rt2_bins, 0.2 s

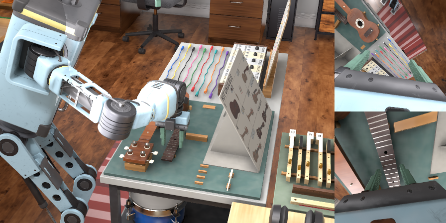R 464 -187 844, 0 0 -100, 98 -21 0, 52. L 366 282 1210, 0 0 -100, -42 91 0, 110. Base. Camera 494 -1782 1878, -3 87 -49, 100 4 1

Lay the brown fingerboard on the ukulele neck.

0 128 128 123 128 128 128 134 128 128 128 128 128 128 0 128 128 128
